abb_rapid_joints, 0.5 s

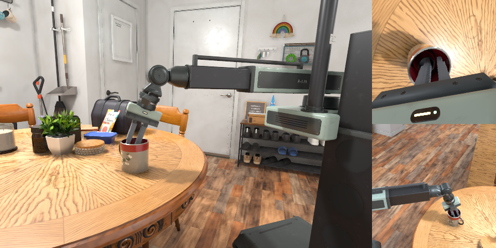R joints -84 208 0 -70 90, 133 812 78, 4 34 -94, 10 93 35, 17. Torso joints 578. Camera -591 938 300, 89 -41 -19, -41 -91 3
MoveAbsJ [-84.2,207.7,-0.1,-69.8,90.4], vmax, fine, tool0;
g_MoveTo 17.2;
Set_torso [578.4];

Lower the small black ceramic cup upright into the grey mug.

MoveAbsJ [-84.2,203.3,-0.1,-68.8,90.4], vmax, fine, tool0;
Set_torso [636.3];
